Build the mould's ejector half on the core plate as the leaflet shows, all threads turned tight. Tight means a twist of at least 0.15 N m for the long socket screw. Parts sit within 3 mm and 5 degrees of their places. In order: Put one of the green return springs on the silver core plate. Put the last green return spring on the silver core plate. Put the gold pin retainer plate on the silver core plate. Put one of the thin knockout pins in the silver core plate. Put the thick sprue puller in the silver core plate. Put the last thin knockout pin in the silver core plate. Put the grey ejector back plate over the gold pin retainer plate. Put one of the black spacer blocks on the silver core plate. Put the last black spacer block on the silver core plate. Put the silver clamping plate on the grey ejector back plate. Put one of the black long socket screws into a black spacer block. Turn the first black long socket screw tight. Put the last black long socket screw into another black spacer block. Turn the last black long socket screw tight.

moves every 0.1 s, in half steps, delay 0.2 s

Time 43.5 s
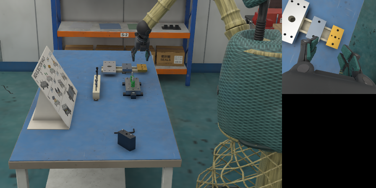C524 R505702828493590544599500516074e589560801

R510520565500508500500
R505528535
R501518513
hold
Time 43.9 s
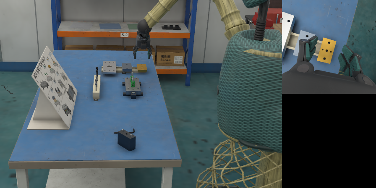C524 R508706845496590543600500509075e592565812

R502498499
hold
R499500498
hold
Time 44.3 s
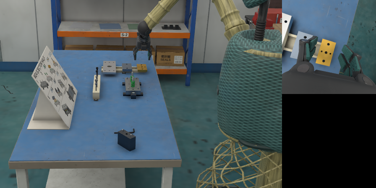C524 R508707847496590543600500510075e591566812

R501510497500502500500
R502530496
R500546496e467516500
R501550497e465520501
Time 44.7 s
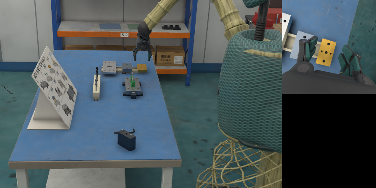C524 R508709846496590543600500509075e590567812

R502544499e467518500
R501530497e476514499
R501518497e486508500
Re496504500
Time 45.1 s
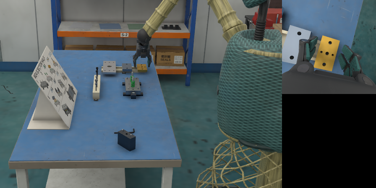C524 R508719846497590543600499509075e582571812

hold
hold
hold
R500498500500500500460
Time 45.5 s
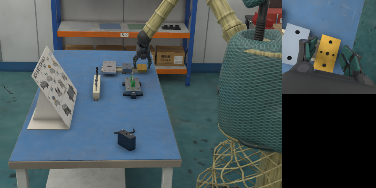C524 R508721846497590543600500509075e580572812

R500500500500500500460
R499500498502500499460
R499500498502500499490
R499500498500500500490
